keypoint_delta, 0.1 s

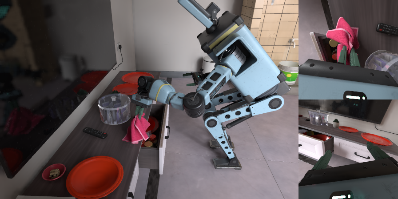R 303 687 1685, -99 7 -14, -16 -40 90, 110. L -82 637 1021, -25 95 -21, -84 -10 53, 11. Base. Camera 1182, -1 46 89, 100 3 0

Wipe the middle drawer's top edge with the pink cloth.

R500500500 L547495477502500501493500508 B500500500
